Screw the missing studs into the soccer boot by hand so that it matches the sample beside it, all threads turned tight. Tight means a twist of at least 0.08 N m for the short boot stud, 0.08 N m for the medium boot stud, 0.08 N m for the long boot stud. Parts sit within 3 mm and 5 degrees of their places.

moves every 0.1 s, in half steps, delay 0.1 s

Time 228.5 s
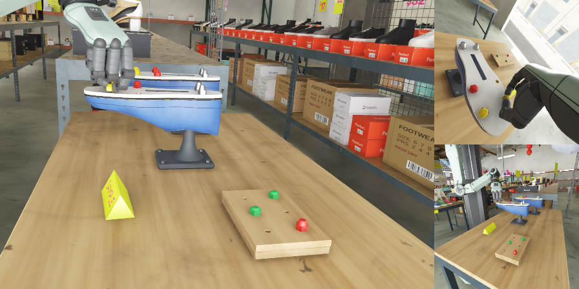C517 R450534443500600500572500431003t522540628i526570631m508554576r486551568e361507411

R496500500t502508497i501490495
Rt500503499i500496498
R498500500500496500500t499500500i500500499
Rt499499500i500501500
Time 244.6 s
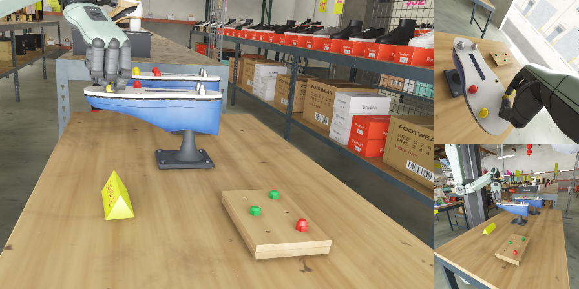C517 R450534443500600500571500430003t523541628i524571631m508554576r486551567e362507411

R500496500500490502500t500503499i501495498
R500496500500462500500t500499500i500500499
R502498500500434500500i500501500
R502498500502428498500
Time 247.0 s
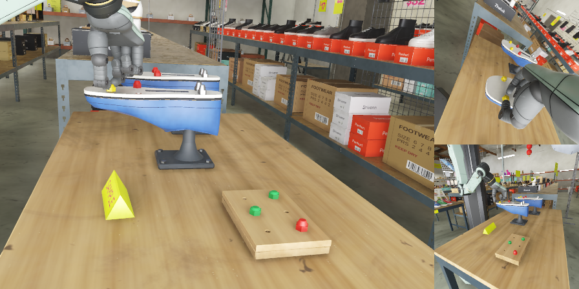C517 R451534443500600500520500598008t522537629i523576630m508552590r486548579e370507414

hold
R500500500
hold
hold
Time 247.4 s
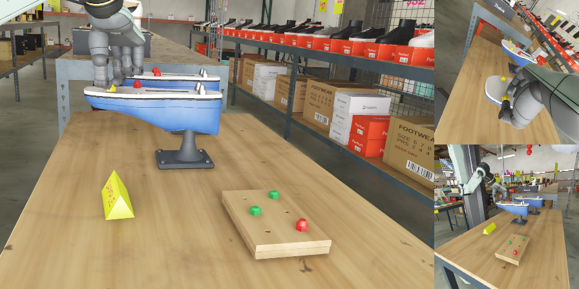C517 R451534444499600500520500598008t522537629i523576630m508552590r486548579e371507414

R500502500t500501500i500498500
R500504502500502498500t500504500i500495500
R498504500500504498500
R498502500500510500500i500495500
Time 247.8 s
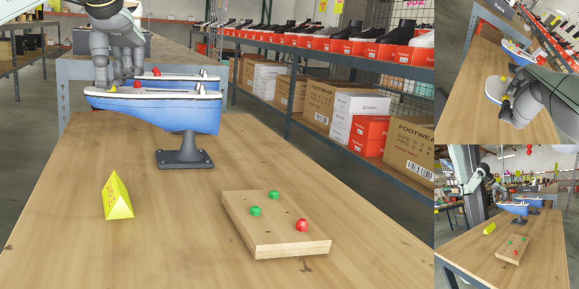C517 R452534444500600500521500598005t522539629i524574631m508552590r486548579e370507414

R500500500500540500500t501498500i501495500
R500502498500572500500t501499499i500499499
R498502498500580500500t501503498i501498498m500500498r500500498
R496500496500576500500m500500496r500501497
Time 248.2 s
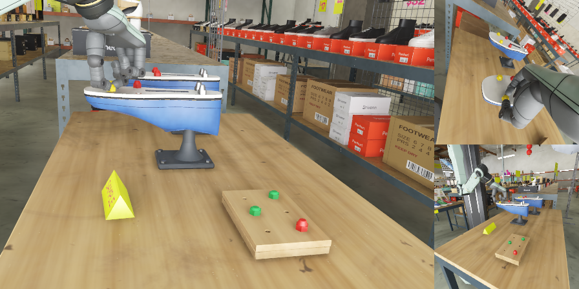C517 R452534444500600500549500587003t522538629i524570631m508552590r486548579e361507414

R496500496500570498500t501506498i501496498r500500496
R498500498498564498500i501494498m500500496r500500497
R498500498498560498500m500500496r500501497
R498500498500558498500t501506498i501493497m500500496r500501497
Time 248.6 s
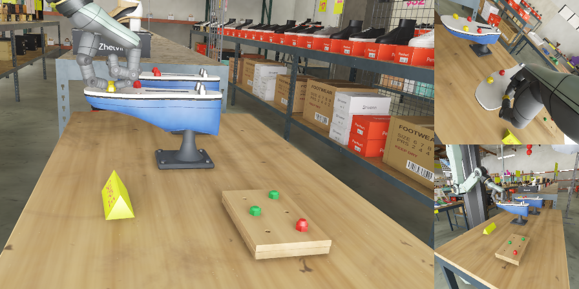C517 R451534443499600500587501550003t522540628i525571631m508552585r486549575e348506411

R498502498500554498500i501492496m500500497r500501497
R498502500500554500500t501507497m500501497
R498502500500556500500
R498502500498558500500t500508497i501491495m500501498r500501498
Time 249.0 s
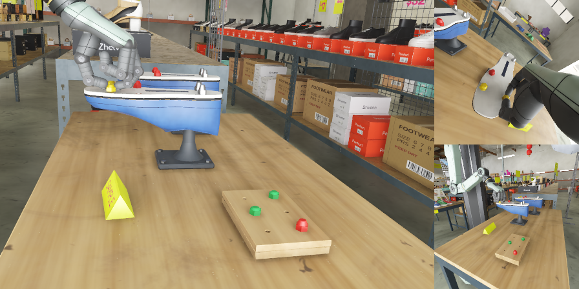C517 R451534443500600500600500509002t523540628i524571631m508553581r486550572e345505406

R498502500498560500500
R498502500500564500500t500509497i502489495m500500498r500501498
R498502500500570500500
R498502500500574502500t500510496i502489494m500500498r500501498
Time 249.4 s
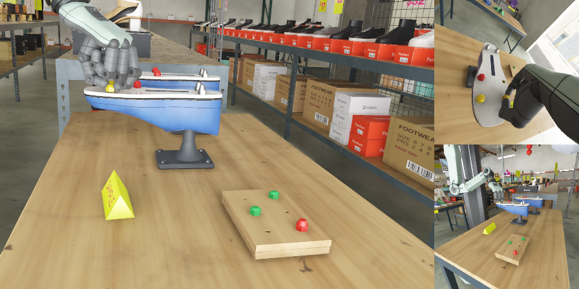C517 R450534443501600500593500463003t523540628i524571631m508554579r486551570e352506405

R498502502500554502500
R498502500498522502500
hold
R500502500500500502500
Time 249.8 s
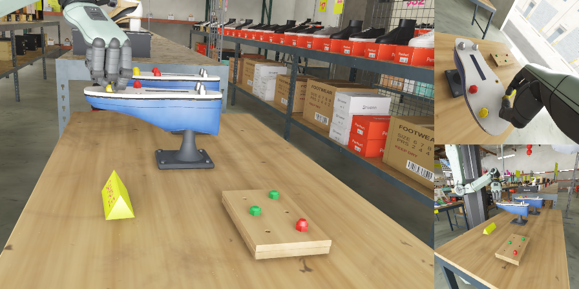C517 R450534443501600500572499430003t522540628i524571631m508554577r486552568e361507411

Rt500509496i502490494m500501499
R500500500t500504499i501495498m500500499
R500496500500496500500t500499500i500500501m500499500
R500496500500472500500i500501500m500499501
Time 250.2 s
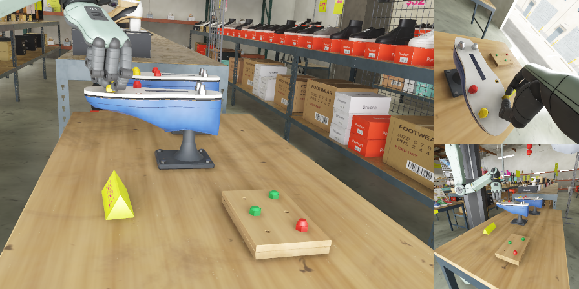C517 R450534443500600500572500430003t523540629i524571631m508554576r486552568e362507411

R502498500500440500500
R500500498500428500500t500498500i500502499
R500498498502430498500t500496500i499505499m500500504r500498504
R502498500502434498500t500497500m500500507r500497507
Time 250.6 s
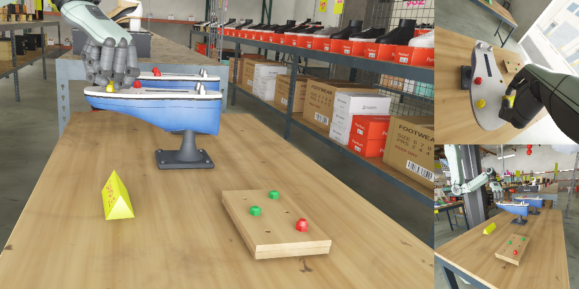C517 R450534443499600499592500461004t522539629i524572631m508553577r486552568e354506406

R502500502500438500500t500499500m500500507r500497508
R502500502500440500500m500500507r500499506
R502500500502444498500m500500506r500500505
R502498500502446498500i500499500
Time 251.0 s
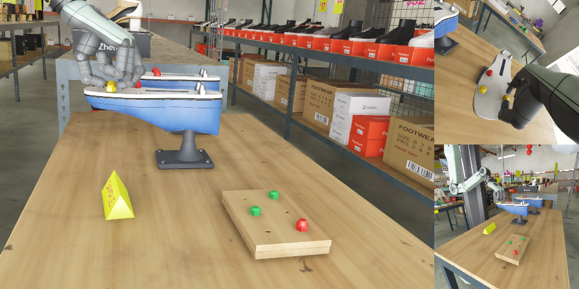C517 R451534443499600499600501508009t522537628i523576631m508553585r486548576e346505406

R502498500502444500500
R504500500502442500500
R502500500500440500500
R502500502500436500500
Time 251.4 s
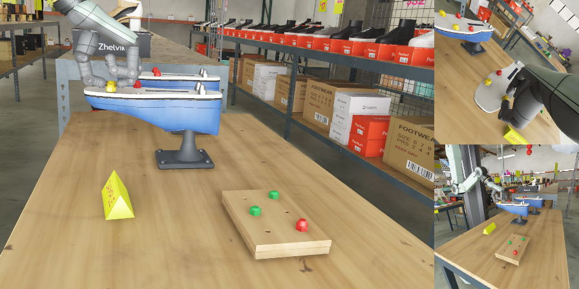C517 R451533443500600500587500550008t522537628i524576631m508553589r486549579e348506411

R502500502500430500500
R502500502500424502500
R500500502500416502500
R500500502500422502500
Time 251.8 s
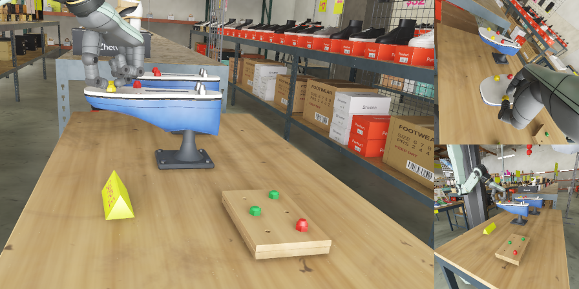C517 R451533443501600500549500587008t522537628i524576631m508553589r486549579e360507414

R502500500500458502500
R500500500500488502500
hold
hold
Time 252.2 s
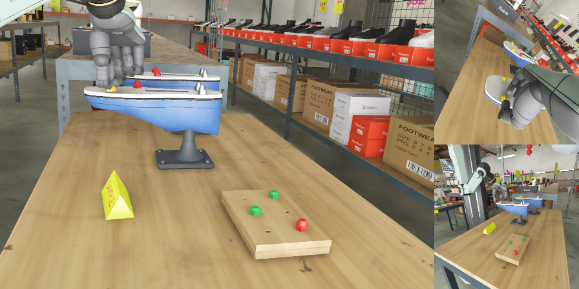C517 R452533444501600500515500599008t522537628i524576631m508553589r486549579e372507414

hold
hold
hold
R498500500
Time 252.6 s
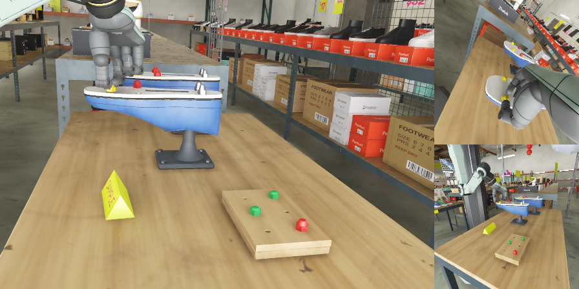C517 R452534444500600500515500599008t522537628i524576631m508553589r486549579e372507414

hold
hold
hold
R500504500500502500500t500502500i500497500
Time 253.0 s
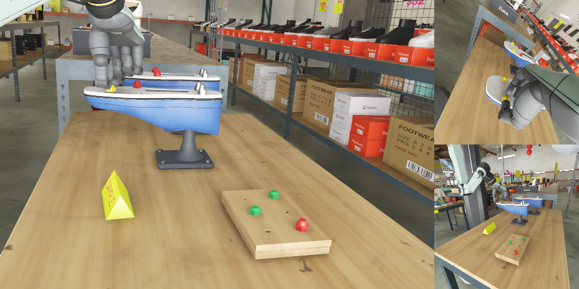C517 R451534444500600500515500599008t522537628i524576631m508553589r486549579e372507414

R498506500t500504500i501495500
R498504500500502500500i501495500
R500502500500510500500i501495500
R502500500500542500500t500498500i500499500
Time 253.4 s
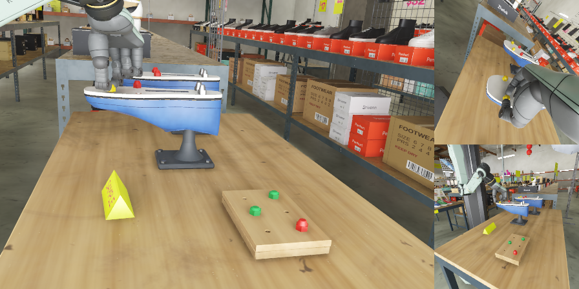C517 R451534444500600500518500598003t522540629i524571631m508553589r486549579e371507414

R500500498500574500500t500502498i500496497m500500499r500500499
R498500496500582500500t501507497i501493496m500500496r500500496
R498500496500578500500t502510496i502491495
R498500498498572498500t501508497m500500496r500500497
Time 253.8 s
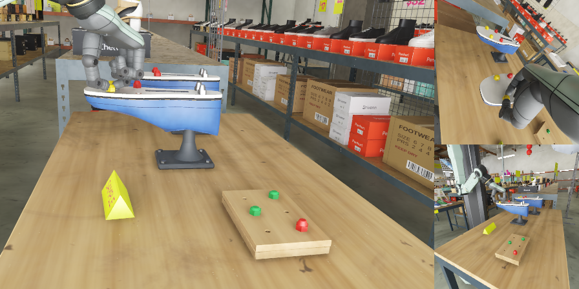C517 R451534443499600500564501577003t522540628i524571631m508553586r486549577e358507414

R496500498498566498500t501509496i502489494m500500496r500500497
R496500498500560498500m500500496r500500497
R496500498500556498500m500500496r500501497
R496500498500556498500m500500496r500501497
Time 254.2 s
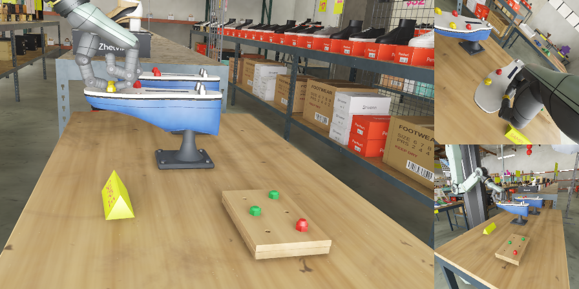C517 R451534443499600500593501537002t523541628i524571631m508553581r486549573e346505410

R496500500500556500500
R496500500500556500500m500500497r500501497
R496500500498558500500
R496500500498562500500m500501498r500501498
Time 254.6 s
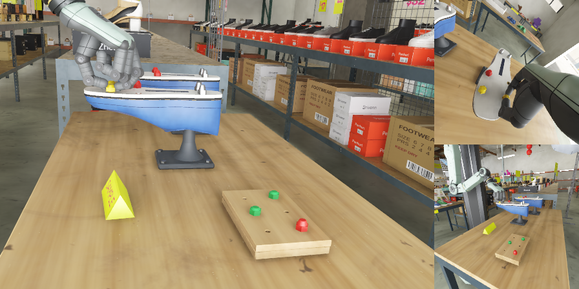C517 R451534443500600500600500495002t524541628i524571631m508553577r486550569e346505405

R496500500500564500500
R496500500500570500500
R496500500498576500500
R498500500498558500500
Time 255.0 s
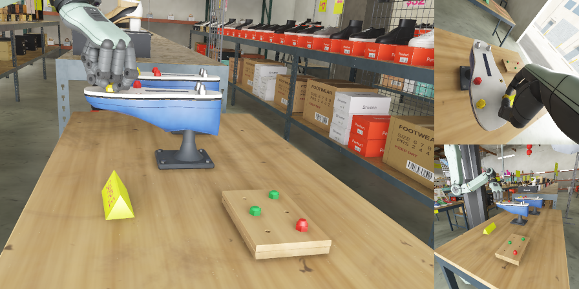C517 R450534443500600500584500445003t524541628i524571631m508554576r486551568e355506407

R498500500500526502500
hold
Rt499508497i503488494r500501499
Ri502489494
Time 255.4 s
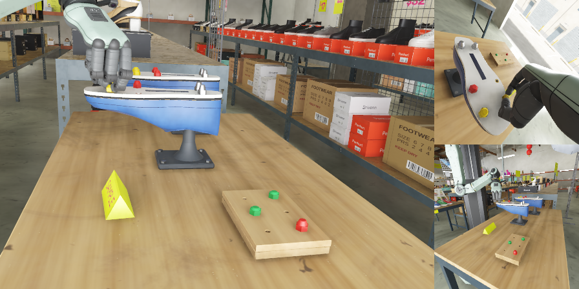C517 R450534443500600500572500430003t524541628i524571631m508554576r486551568e362507411

R500498500t499504499i500495498
R500496500500498500500t500500499i499500500r500499501
R500496500500476500500t500499500i500501500
R500498500500442500500
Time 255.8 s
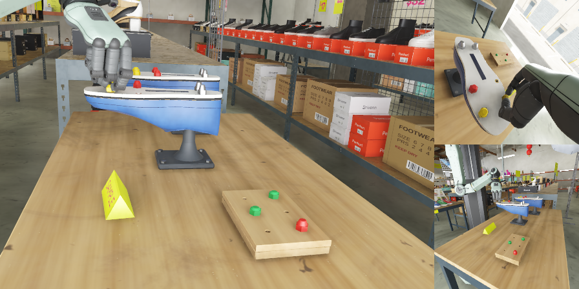C517 R450534443499600500574500432003t523541628i524571631m508554576r486551568e362507411

R500498498500426500500t500498500i500502500
R502498498502428498500i500502500
R504500500502434498500t501498500i500503499
R502500502502438498500t500499500m500500501
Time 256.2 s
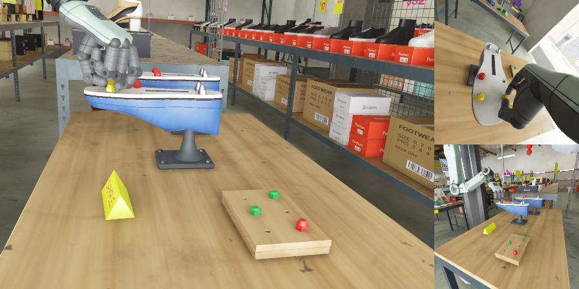C517 R450534442499600499598501478006t523539628i524574631m508554576r486551568e351506405

R502498502502442498500m500499503r500499502
R502498500502446498500t499499501m500499507r500499506
R502498500502446498500m500500507r500499506
R502500500500446500500m500500507r500499507
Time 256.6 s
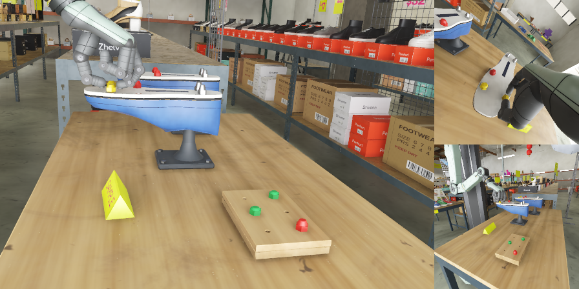C517 R451534443500600500598500522008t523538628i524575631m508553581r486550572e345505407

R504500502500446500500t499500500m500499506r500499506
R502500502500442500500m500499505
R500502500500436502500
R502500500500432502500
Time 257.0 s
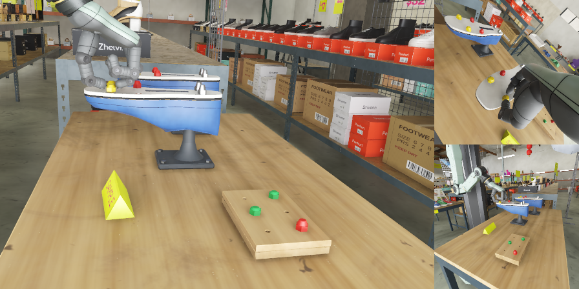C517 R451534443500600499579500562007t522537628i524575631m508552589r486549579e349506412

R502500502500424502500
R502500504502416502500
R502500502502436502500
R500500500500472502500
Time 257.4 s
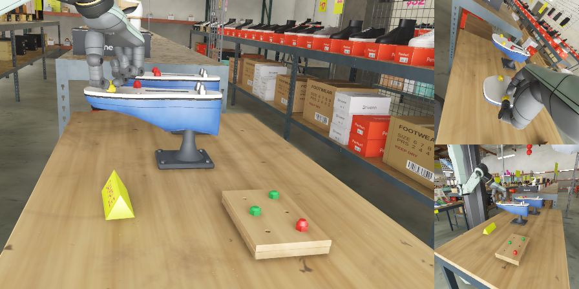C517 R452534444501600500532500595007t522537628i524576631m508552589r486549579e364507414

R498500500
hold
hold
hold
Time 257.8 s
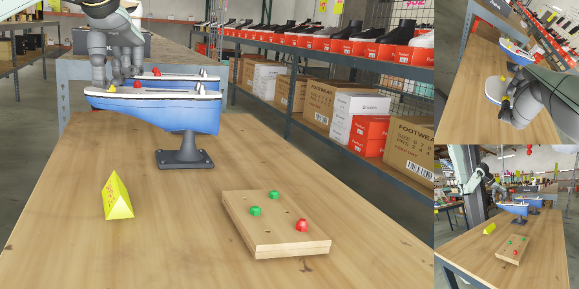C517 R451534444500600500526500597007t522537628i524576631m508552589r486549579e369507414

R502502500500502500500t500501500i500498500
R500504500t500504500i500495500
R498504500500502500500
R500502500500510500500t500503500i501495500
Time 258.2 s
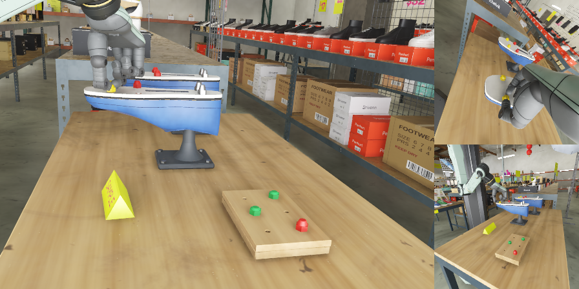C517 R451534444500600500526500596004t522539628i524572631m508552589r486549579e368507414

R500500498500540500500t500498500i500498500
R500502498500570500500t501501499i501497498m500500499
R498502498500578498500t501502499m500500497r500500498
R498500496498574498500t501505499i501495498m500500496r500500496
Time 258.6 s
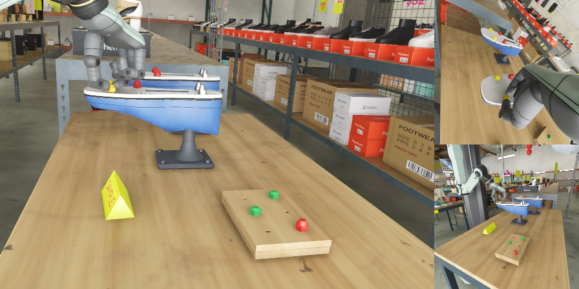C517 R452535443499600500559501580003t522539628i524571630m508552589r486549579e360507414

R498500496500568498500t501505498m500500496
R498500498500562498500i501494497m500500496r500500497
R498500498500558498500t500506498i501493497m500500497r500501497
R498500498500556498500m500500497r500501497
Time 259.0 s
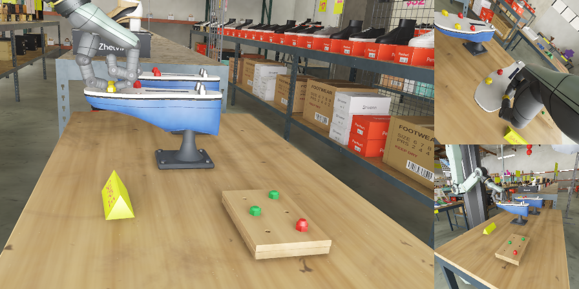C517 R451534443499600500591500542002t523540628i525571631m508552583r486549575e347505411

R498500500498554500500t500507497i501492496m500501497r500501497
R498502500498552500500i501491495m500501497r500501497
R498502500500554500500
R498502498500558500500t501508497i502490495m500500498r500501498
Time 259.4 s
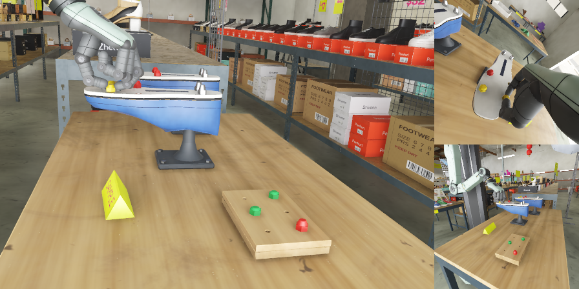C517 R451534443500600500600500501002t522541628i524571631m508553579r486550571e346505406

R498502500500562500500
R498502500500566500500t500509496i502489494m500501498r500501498
R498502500500572500500
R498502500500574500500
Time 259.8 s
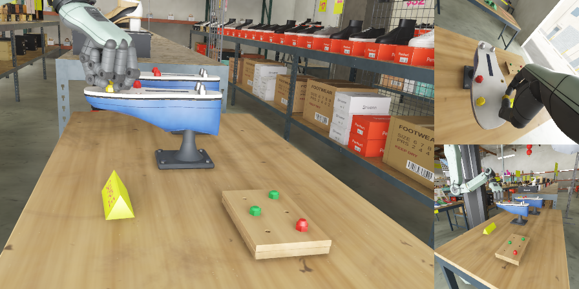C517 R450534442501600500588500453003t523541628i524571631m508554577r486552568e353506406

R498500500500548502500
hold
hold
R500498500t501507497i502492495m500500499
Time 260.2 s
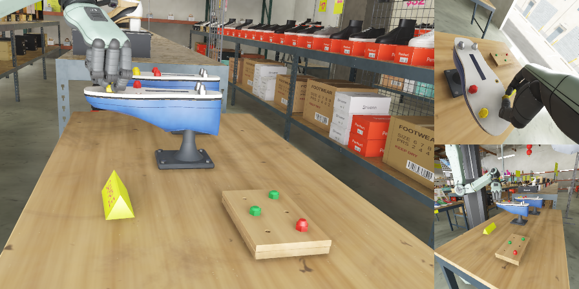C517 R450534443500600500572500430003t523541628i524571631m508554577r486552568e361507411

R500496500500492500500t500502499i501497499
R502496500500462500500t500499500i500501500m500500501
R502496500500432500500m500500501
R500498498500426500500t500499500i499502500
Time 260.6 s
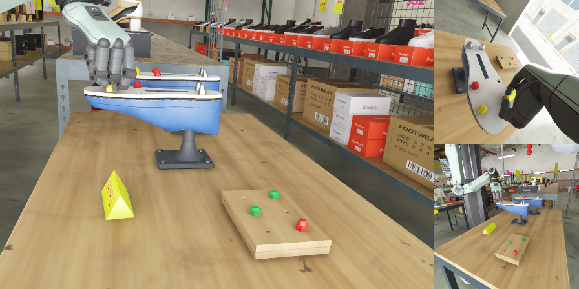C517 R450534443500600500584500446004t523540628i524571631m508554577r486552568e359507409

R500500498500430500500t500499500
R502500500502436498500t500497500i500504500m500500501r500499501
R504500502502440498500t500498500
R502500502500444500500i500503500m500499503r500499503
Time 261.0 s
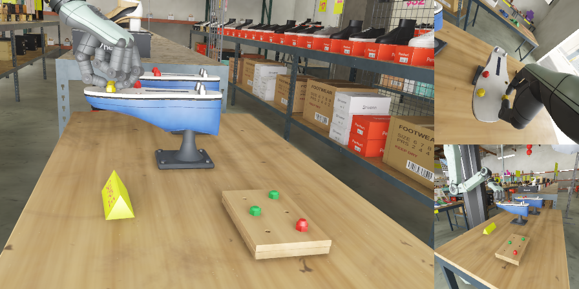C517 R451534442500600499600500495007t523538628i524574631m508554578r486551568e348505405

R502498500502448500500m500499506r500499506
R502500500502448498500m500499508r500498507
R502500500502446498500i500500499m500500507r500499506
R502500500500444500500m499499505r500499505
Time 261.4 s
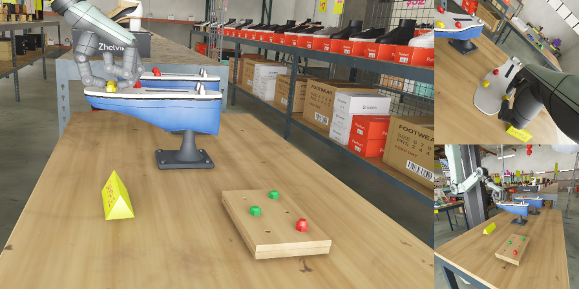C517 R451534443500600500593500536008t523537628i524576631m508553585r486549575e345505409

R502500502500440502500
R502500502500434502500m500500502
R502500502500428500500r500500501
R500500502500422500500
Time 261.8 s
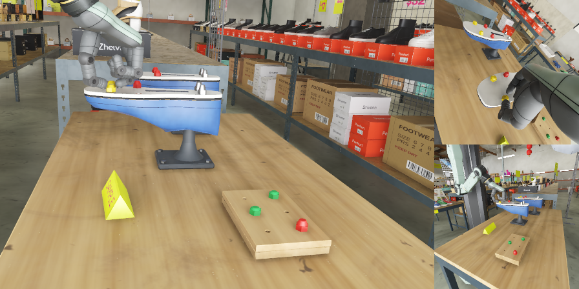C517 R451534443500600500566500575008t523537628i524576630m508552589r486548579e353506413

R500500502500422502500
R502500500500450502500
R500500500500482502500
R498500500
